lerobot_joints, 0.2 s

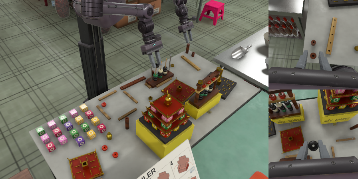R joints 119 40 -120 116 -74 -15 6, 523 -210 1062, 46 -20 -87, -39 -92 0, 28. L joints 97 77 -122 106 -35 -8 -86, 523 343 928, 47 -18 -87, -35 -94 0, 31. Torso joints 793. Base. Camera 933 -1152 1812, -37 64 -67, 86 50 0
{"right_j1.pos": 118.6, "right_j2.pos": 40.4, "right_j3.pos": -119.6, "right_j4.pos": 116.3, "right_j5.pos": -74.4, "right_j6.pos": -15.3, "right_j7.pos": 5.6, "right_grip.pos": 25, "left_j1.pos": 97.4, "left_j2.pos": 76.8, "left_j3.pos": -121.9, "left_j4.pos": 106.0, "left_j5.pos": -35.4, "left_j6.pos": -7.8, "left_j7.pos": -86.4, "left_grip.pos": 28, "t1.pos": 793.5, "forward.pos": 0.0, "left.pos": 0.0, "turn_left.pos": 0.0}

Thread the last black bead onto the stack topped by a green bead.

{"right_j1.pos": 116.1, "right_j2.pos": 30.1, "right_j3.pos": -118.9, "right_j4.pos": 114.1, "right_j5.pos": -74.1, "right_j6.pos": -14.9, "right_j7.pos": 13.1, "right_grip.pos": 0, "left_j1.pos": 97.2, "left_j2.pos": 76.7, "left_j3.pos": -122.0, "left_j4.pos": 106.0, "left_j5.pos": -35.1, "left_j6.pos": -8.2, "left_j7.pos": -86.3, "left_grip.pos": 28, "t1.pos": 794.4, "forward.pos": 0.0, "left.pos": -0.1, "turn_left.pos": 0.0}
